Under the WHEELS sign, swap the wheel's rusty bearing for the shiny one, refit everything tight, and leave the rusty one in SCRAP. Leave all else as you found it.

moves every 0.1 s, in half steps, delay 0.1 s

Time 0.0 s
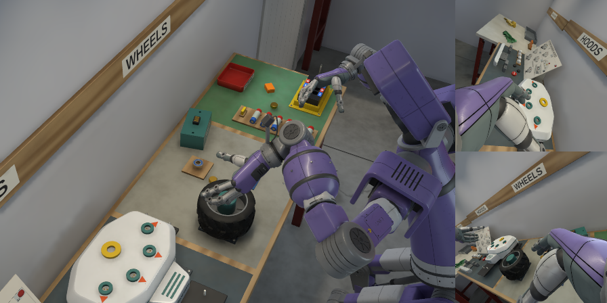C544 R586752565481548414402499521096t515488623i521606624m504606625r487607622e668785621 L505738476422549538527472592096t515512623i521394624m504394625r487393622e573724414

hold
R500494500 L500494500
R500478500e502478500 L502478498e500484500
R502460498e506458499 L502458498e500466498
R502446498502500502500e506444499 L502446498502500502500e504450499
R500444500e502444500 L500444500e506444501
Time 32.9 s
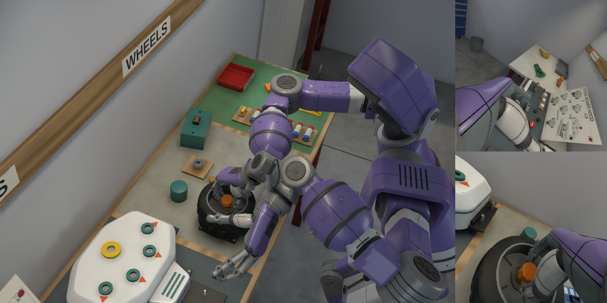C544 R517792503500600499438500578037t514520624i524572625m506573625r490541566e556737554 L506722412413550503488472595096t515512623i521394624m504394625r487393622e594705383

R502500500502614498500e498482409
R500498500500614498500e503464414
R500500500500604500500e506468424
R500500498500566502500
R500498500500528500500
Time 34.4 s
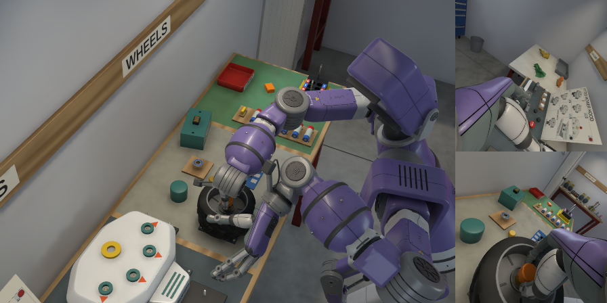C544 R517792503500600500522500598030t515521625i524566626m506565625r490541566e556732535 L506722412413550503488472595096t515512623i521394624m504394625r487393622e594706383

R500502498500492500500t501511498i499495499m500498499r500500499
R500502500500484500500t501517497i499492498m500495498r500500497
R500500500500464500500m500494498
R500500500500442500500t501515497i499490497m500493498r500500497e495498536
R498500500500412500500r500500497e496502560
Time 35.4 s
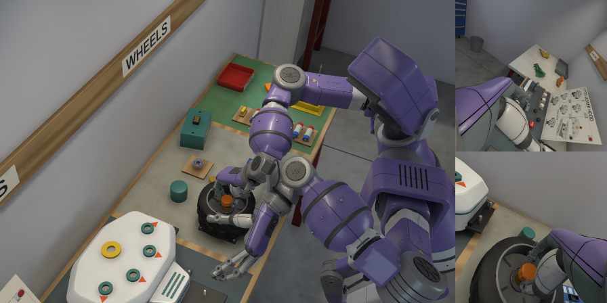C544 R517792502500600500413500549026t515524624i524566626m506565625r490541558e557728562 L506722412413550504488472595096t515512623i521394624m504394625r487393622e594705383

R502500500500378500500i498487496m500491496r500501498
R502500500498380500500e534494595
R502500500498388498500
R504500501500398498500t501519495r500501499e527494556
R504500501500406498500
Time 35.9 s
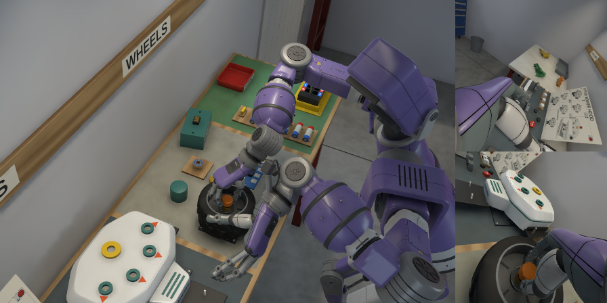C544 R517792502500600501412500452026t515525624i524567626m506566625r490542556e564726583 L505722412413550504488472595096t515512623i521394624m504394625r487393622e594706383

R504500501498414498500
R502500500498422498500
R502500500498424498500
R502500500500422498500e495562493
R502500500500420498500e491588479
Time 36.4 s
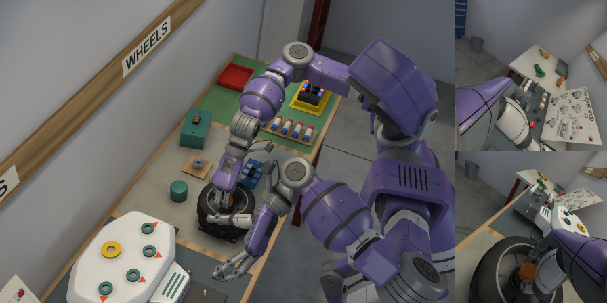C544 R517792502499600500465500406026t515525624i524567626m506566625r490543556e565732586 L506722412413550503488472595096t515512623i521394624m504394625r487393622e594706383

R502500502500412498500e484588455
R502502502500398498500
R502500500500400498500
R502500500500438498500
hold
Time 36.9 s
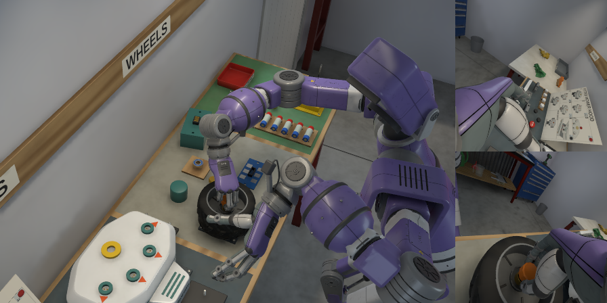C544 R517792502500600500539500408026t515525624i524566626m506565625r490543556e560745571 L505722411413550503488472595096t515512623i521394624m504394625r487393622e594705383

hold
R502500502
R500500500500500500500
hold
hold
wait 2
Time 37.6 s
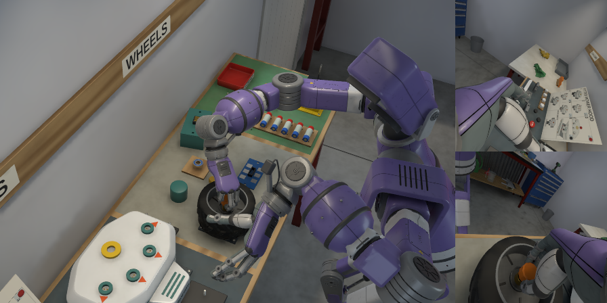C544 R517792502500600499540500408026t515525624i524566626m506565625r490543556e560745570 L506722412413550503488472595096t515512623i521394624m504394625r487393622e594705383

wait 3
R500500502500502500500t501515496i499489497m500492497
R502500502500506500500t500506499i500496499m500497499
R502500502500524500500t500499500i500501500m500501500
R502500502500546500500t500499500m500501500
R499500504502574500500t501499500i499502500m500502500
R500500502500594500500t501498500i500502500m500501500e527480568
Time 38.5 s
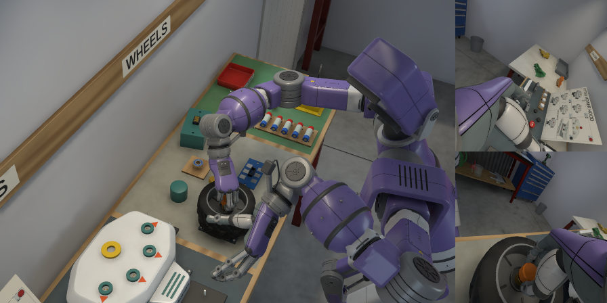C544 R517792502500600500518500402030t514523624i524568626m506568625r490543556e563745578 L506722412413550504488472595096t515512623i521394624m504394625r487393622e594705383

R500500502498600500500t501496500i500506500m500504500r500500501
R502500500498596500500t500498500i500506499m500504499r500499505
R502500498498590500500t500499500i500503499m500504499r500497506e511480524
R500498498498590500500m500501500r500498507
R500498500498592500500i500499500r500499505
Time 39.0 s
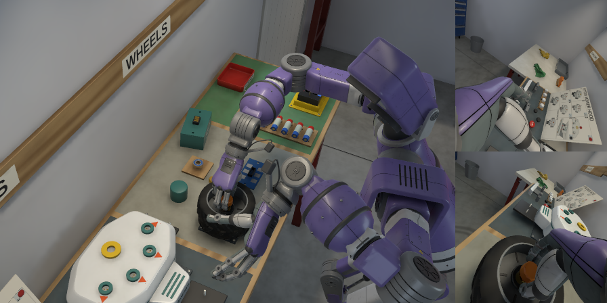C544 R518792502500600500440500420039t515520624i524574625m506573625r490541561e567739588 L506722412413550504488472595096t515512623i521394624m504394625r487393622e594706383

R498498500500600500500t500501500r500500504
R498500498500606500500
R498500498500612500500
R500500498502616500500e465510413
R500500500502616500500
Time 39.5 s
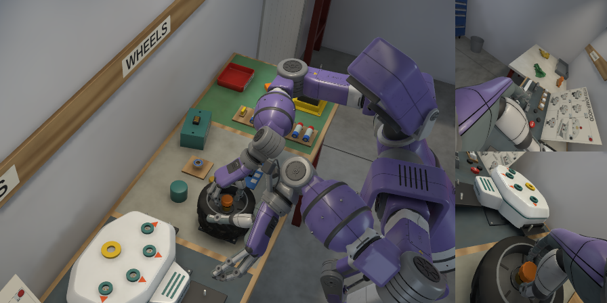C544 R517792502501600499400501499037t515521624i524573625m506573625r490540566e561741574 L506722412413550503488472595096t515512623i521394624m504394625r487393622e594705383

R500500500502612500500e471490399
R502504500502612498500e475458398
R500500500502614498500e481448397
R500498500502614500500e490476404
R500500500502612500500e498490411
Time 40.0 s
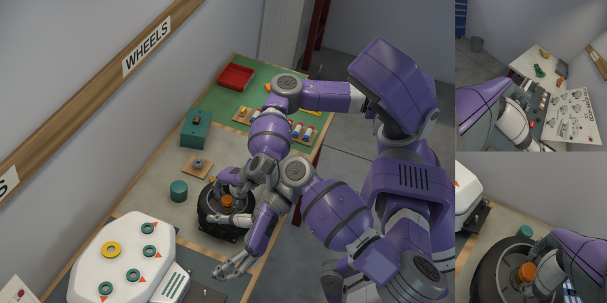C544 R517792502500600499437501577037t515521624i524573625m506573625r490540566e556736554 L506721412413550503488472595096t515512623i521394624m504394625r487393622e594705383

R502500500500614498500e501480413
R500498500500608500500e506470420
R500498500500572500500
hold
R500502500500506500500
